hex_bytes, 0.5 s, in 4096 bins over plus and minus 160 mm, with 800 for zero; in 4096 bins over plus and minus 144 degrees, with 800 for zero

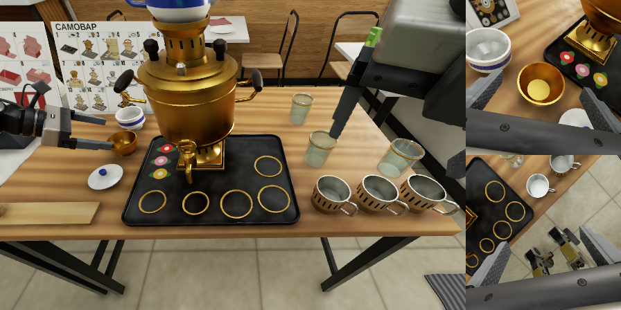R 164 139 151, 13 97 22, 85 0 -52, 98. L -354 356 428, 71 57 42, 51 0 -86, 110. Base. Head 0 46. Camera 440, 0 72 69, 100 0 0

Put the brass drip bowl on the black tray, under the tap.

8008008008008008001B976180A9967FE7FD7FC000800800800800800
